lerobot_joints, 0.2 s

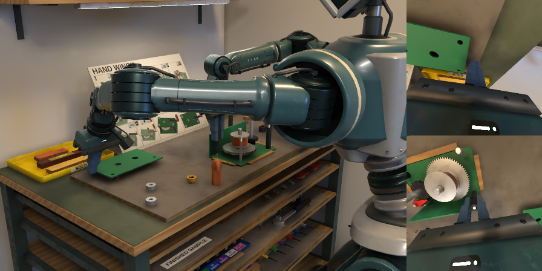R joints 95 17 -98 90 -85 84 -107, 459 -22 82, 0 0 -100, 0 100 0, 14. L joints 97 49 -112 81 -96 57 -145, 604 325 50, 37 1 -93, 1 100 2, 0. Torso joints 345. Base. Camera -303 941 490, 61 -72 -32, -76 -65 0
{"right_j1.pos": 94.9, "right_j2.pos": 16.8, "right_j3.pos": -98.0, "right_j4.pos": 90.1, "right_j5.pos": -85.3, "right_j6.pos": 83.7, "right_j7.pos": -107.3, "right_grip.pos": 13, "left_j1.pos": 97.5, "left_j2.pos": 48.9, "left_j3.pos": -112.1, "left_j4.pos": 80.9, "left_j5.pos": -95.8, "left_j6.pos": 56.8, "left_j7.pos": -144.9, "left_grip.pos": 0, "t1.pos": 344.5, "forward.pos": 0.0, "left.pos": 0.0, "turn_left.pos": 0.0}

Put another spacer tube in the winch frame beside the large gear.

{"right_j1.pos": 94.0, "right_j2.pos": 16.7, "right_j3.pos": -98.6, "right_j4.pos": 90.1, "right_j5.pos": -86.2, "right_j6.pos": 82.7, "right_j7.pos": -107.3, "right_grip.pos": 0, "left_j1.pos": 97.5, "left_j2.pos": 48.9, "left_j3.pos": -112.1, "left_j4.pos": 80.9, "left_j5.pos": -95.8, "left_j6.pos": 56.8, "left_j7.pos": -145.0, "left_grip.pos": 0, "t1.pos": 344.6, "forward.pos": 0.2, "left.pos": 0.1, "turn_left.pos": 0.0}
